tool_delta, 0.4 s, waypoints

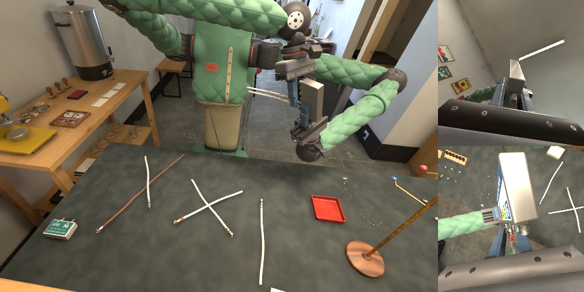R 243 294 553, 25 93 -27, -86 8 -50, 21. L 262 287 516, -34 -93 -14, 80 -36 48, 22. Camera 1407, 2 65 76, 100 -3 0

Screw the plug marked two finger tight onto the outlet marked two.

R501498500501500500479 L500501500500500500478
